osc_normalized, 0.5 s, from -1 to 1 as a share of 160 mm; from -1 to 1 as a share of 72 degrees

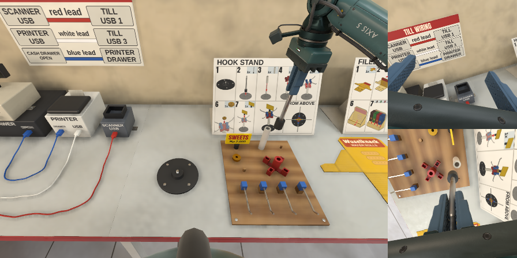R 580 -276 274, 1 1 -100, 100 3 1, 11. L 387 362 446, 98 -18 -7, -19 -88 -44, 110. Base. Head 0 42. Camera 113 0 541, 74 0 -67, 0 -100 0

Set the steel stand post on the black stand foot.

[-0.181, 0.575, -0.086, 0.002, -0.004, 0.514, 1.00, 0.000, 0.000, 0.000, 0.000, 0.000, 0.000, -1.00, 0.000, 0.000, 0.000, 0.000, 0.000]
